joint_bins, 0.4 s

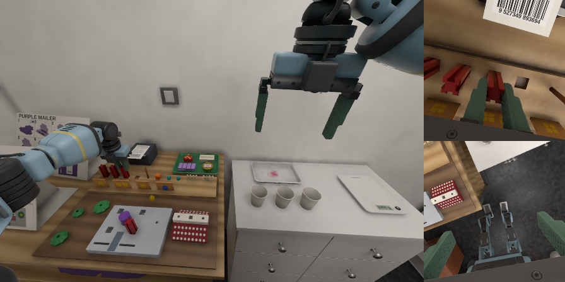R joints 127 18 -72 85 -69 115 -105, 426 -73 441, 0 0 -100, 0 -100 0, 110. L joints 92 50 -81 49 83 -78 7, 585 531 82, 9 2 -100, 15 -99 0, 20. Torso joints 485. Base. Camera 142 19 578, 82 18 -54, 21 -98 0

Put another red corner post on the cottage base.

128 128 128 128 128 128 128 255 132 131 129 133 127 122 130 26 128 128 128 128
